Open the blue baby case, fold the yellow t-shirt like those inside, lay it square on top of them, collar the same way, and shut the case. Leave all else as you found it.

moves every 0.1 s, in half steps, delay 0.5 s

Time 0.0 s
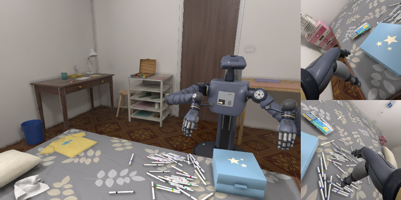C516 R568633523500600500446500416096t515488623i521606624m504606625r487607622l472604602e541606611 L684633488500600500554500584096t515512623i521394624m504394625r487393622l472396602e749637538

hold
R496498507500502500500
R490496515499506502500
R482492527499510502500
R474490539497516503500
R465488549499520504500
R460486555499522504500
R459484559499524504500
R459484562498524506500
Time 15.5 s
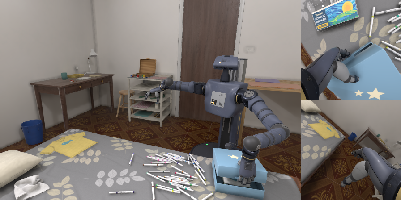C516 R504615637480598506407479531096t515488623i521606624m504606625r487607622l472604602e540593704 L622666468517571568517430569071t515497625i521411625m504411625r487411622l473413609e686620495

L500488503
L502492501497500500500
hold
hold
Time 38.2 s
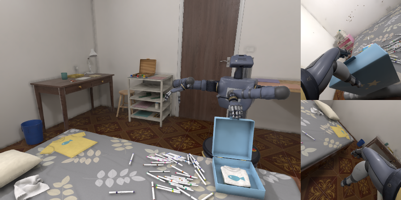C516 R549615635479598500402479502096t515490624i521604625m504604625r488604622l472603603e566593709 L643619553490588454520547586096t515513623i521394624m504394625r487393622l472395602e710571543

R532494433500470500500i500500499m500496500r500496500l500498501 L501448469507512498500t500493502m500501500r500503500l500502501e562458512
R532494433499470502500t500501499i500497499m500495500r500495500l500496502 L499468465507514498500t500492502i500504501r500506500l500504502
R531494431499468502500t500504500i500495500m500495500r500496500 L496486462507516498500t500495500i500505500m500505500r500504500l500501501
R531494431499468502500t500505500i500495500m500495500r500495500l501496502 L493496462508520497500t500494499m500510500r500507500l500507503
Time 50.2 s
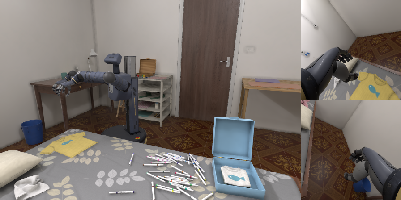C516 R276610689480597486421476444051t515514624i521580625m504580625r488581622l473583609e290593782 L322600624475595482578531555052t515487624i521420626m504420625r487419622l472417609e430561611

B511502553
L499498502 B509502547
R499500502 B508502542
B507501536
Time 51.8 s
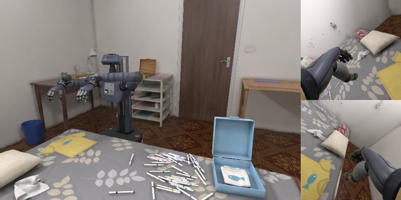C516 R305610621488597479453476415051t515514624i521580625m504580625r488581622l473583609e277593715 L375600582486595472546531583052t515487624i521420626m504420625r487419622l472417610e475561618

R493552478504500498500 L477558487505500497500
R491558476505500497500 L473564485507500498500e468522485
R491562476505500497500 L473568485508500497500e467520487
R491562476505500497500 L476570485507500495500e467524487
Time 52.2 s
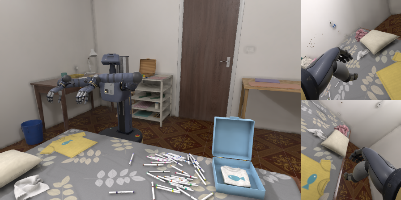C516 R304613619489597480453477415051t515514624i521580625m504580625r488581622l473583609e277594715 L374603582486595473546530584052t515487624i521420626m504420625r487419622l472417610e474562617

R493562478505500497500 L477570487507502495500e467530487
R492562479505502497500 L479570487507500498500e468532488
R493562481504502498500 L479570487507500498500e470530489
R493562481503500497500 L481570488505500497500e468530491
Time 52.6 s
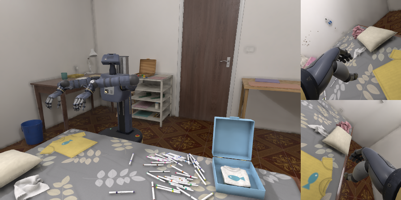C516 R302626614491598484453482414051t515514624i521580625m504580625r488581622l473583609e278600712 L368618578489597479547524585052t515487624i521420626m504420625r487419622l472417609e466567613

R493562483504500495500 L484570488507500495500e470532492
R493564483505500497500 L484570488508500497500e471534493
R495562485504500498500 L484570488507500498500e473532495
R495564488505500497500 L487570491505500497500
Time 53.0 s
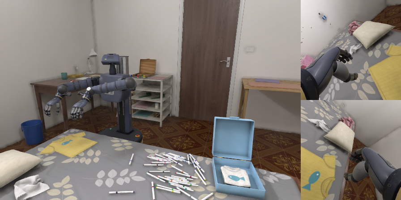C516 R301640610493599488452486414051t515514624i521580625m504580625r488581622l473583609e280605709 L363633576492598484548518586052t515487624i521420626m504420625r487419622l472417609e459574611

R495564488505500497500 L488570489507500495500
R495564488505500497500 L491572489507500495500
R495564490504500498500e513520488 L492572491505500497500
R494562492504500498500e512518489 L492570491507500498500
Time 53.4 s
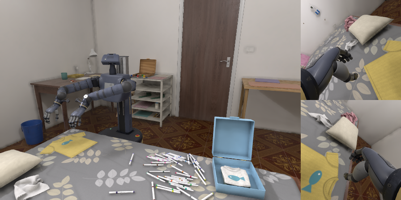C516 R300654606495600492451491413051t515514624i521580625m504580625r488581622l473583609e283610707 L359649573494599490548512587052t515487624i521420626m504420625r487419622l472417610e452581609

R495564493e514524491 L494570492
R498566493501502498500e516528490 L495572493504500498500
R497564495501502498500 L495572493
R497564495501500498500 L495572493501500498500e475540507
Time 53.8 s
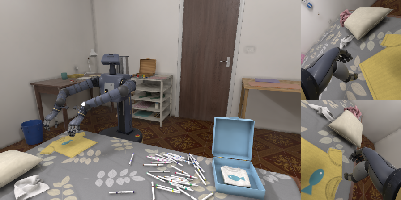C516 R299666604498600496451496413051t515514624i521580625m504580625r488581622l473583609e285615705 L358663572497600495548506587052t515487624i521420626m504420625r487419622l472417609e447587609

R495558496503500500500 L497566495e472536507
R498550496 L498556496501500498500
R500536497500500500500 L500542497
R500526500 L500530497
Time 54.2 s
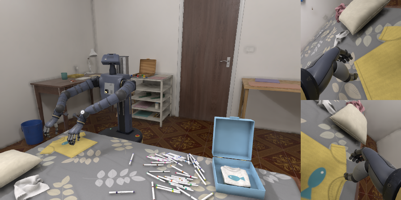C516 R298682602499600498451498413051t515514624i521580625m504580625r488581622l473583609e289621702 L356680570499600499549502587052t515487624i521420626m504420625r487419622l472417610e441599609

R500512500
R500504500 L500504500
hold
hold
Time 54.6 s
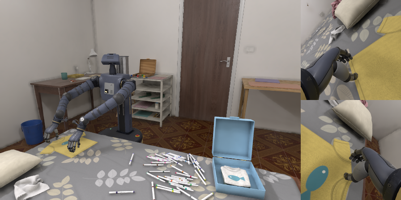C516 R297692602499600500451500413051t515514624i521580625m504580625r488581622l473583609e292625700 L356692569500600500549500587052t515487624i521420626m504420625r487419622l472417609e437604611

hold
R500502500 L502500501
R500506500 L502502501
R500506500 L500504500
R499506502 L500504500
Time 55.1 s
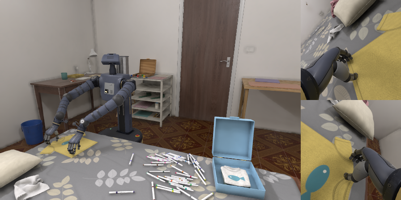C516 R297694601500600500451500413051t515514624i521580625m504580625r488581622l473583609e293626700 L356695569500600500549500587052t515487624i521420626m504420625r487419622l472417610e435607611

R500506500 L500502500
R500506500 L500502500
R500506500 L500504500
R502506501
R502506501 L500502500
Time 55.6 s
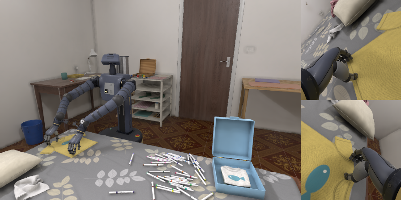C516 R297696601500600500451500413051t515514624i521580625m504580625r488581622l473583609e294627700 L356695569500600500549500587052t515487624i521420626m504420625r487419622l472417609e435608611

R500506500 L500502500
L500504500
R500504500t500501500r500496500l500497500 Lt500499500r500502500l500502500
R500506500t500510500i500495500m500498500r500494500l500494500 L500502500t500493500i500504500m500502500
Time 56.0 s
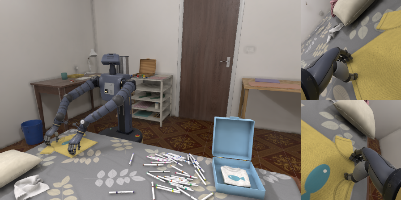C516 R297697602500600500451500413051t515514624i521580625m504580625r488581622l473583609e294627700 L356696569500600500549500587052t515487624i521420626m504420625r487419622l472417609e435608612

R500508500t501519497i500491499m500495499 L500504500t500498500i500502500
Rt502525496i500488499m500493499r500497500 Lt500491499i500505499m500503499
Rt501517497m500494499r500496500l500496500 L500504500t500502500i500499500m500501500
R502508501t500505500m500495500r500494500l500494500
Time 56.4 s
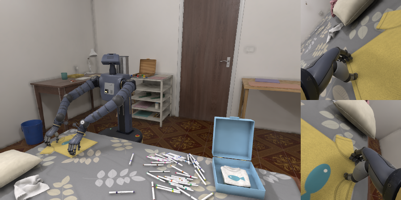C516 R297698602500600500451499413051t515513624i521580625m504580625r488580622l473582609e294628700 L356697569500600500549500587052t515487624i521420626m504420625r487419622l472418610e435609612

Rt499497501m500496500r500493500l500493500 L500504500
R502510504t499495501i500498500r500494500l500494500
Rt499495502m500498501r500496500l500496500 L499504502
R502510504t499495502
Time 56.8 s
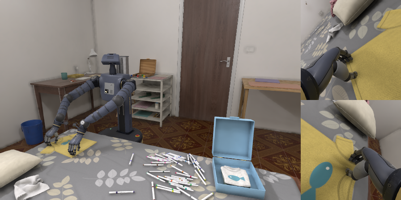C516 R297698601499600499451499413022t517535621i521570624m504573624r488574622l473576609e295628700 L356697569500600500549500587042t515480624i521424625m504422625r487421622l472419610e435609612

Rt500495502i500499501 L500504500t500499500i500501500r500504500l500503500
Rt499493501i500502501m500501500r500502500l500502500 Lt500491499i500505499m500502500r500507500l500507500
Rt499489501i500505500m500504500r500507500l500507500 L500504500t501482497i500510498m500505499
Rt499487501i500507500m500506500r500510500l500511500 Lt502478496i500512498m500507499r500504500l500504500
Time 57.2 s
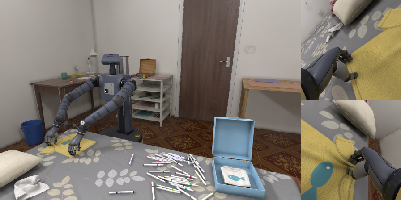C516 R297698601499600499451499413022t516532622i521569624m504570624r488567622l472569609e295628700 L356698569500600500549500587047t515484624i521422626m504422625r487421622l472419610e435609612

R502510504t500487501i500507500m500506500r500509500 L500504500t501488497i500508499r500504500l500504500
Rt500487502i500506501m500505501 L498504499t500498500m500504500r500505500l500505500
R500510503t500488502i500505501m500504501 L498504499t499504502i500501501m500503501r500506500l500506500
Rt500488501 L499506502t499506502i500499501
R500510503i501503500 Li500499501r500504500l500503500
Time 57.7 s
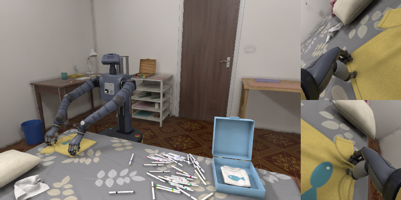C516 R297698601499600499451499413027t515528623i521570625m504571625r488570622l472572609e295628700 L356698569500600500549500587030t516473623i521429624m504425625r487427622l472425610e435610612

Rt500490500 Lm500503500l500503500
Rt500498501i500498500m500498500r500498500l500498500 L502508501t500502501m500502500
Rt501512498i500493499m500497499r500494500l500495500 Lt500504501i500497501m500501500r500498500l500499500
Rt502528493i499485497m500493498r500495500 Lt500507501i500494501m500497500r500493500l500493500
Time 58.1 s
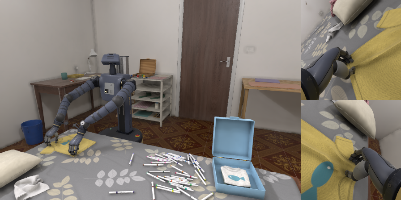C516 R297698601499600499451499413041t515520624i521577626m504577625r488577622l472579609e295628699 L356698569500600499549501587020t516467622i521435624m504430625r487433622l472431610e434610612

Rt504541486i499479495m500489497r500496500 Lt499509501i500492501m500496500r500490500l500490500
Rt503529490i499485496r500497500l500497500 Lt500509501i501491501m500496501l501491500
Rt500507499i500493499m500494500r500494500l500494500 Lt500509501i501491501m500496501
R502506501t499494504i500498501r500493500l500492500 Lt500508501i501492501m500496501
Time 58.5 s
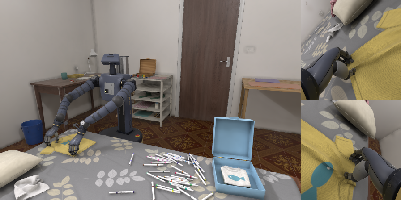C516 R297698601499600499451499413045t515516624i521577625m504577625r488576622l472577609e295628699 L356698569500600499549501587023t516471623i521435625m504430625r487436622l472435610e434610612

Rt499490505i500500501m500499501r500494500 Lt500507500i500493500
R502510501t499490504i500501501m500499501r500495500l500495500 Lt500506500i500493500
Rt499492503m500500501 L500508500t500506500
Rt499493502i501503501r500498500 Lm500497501
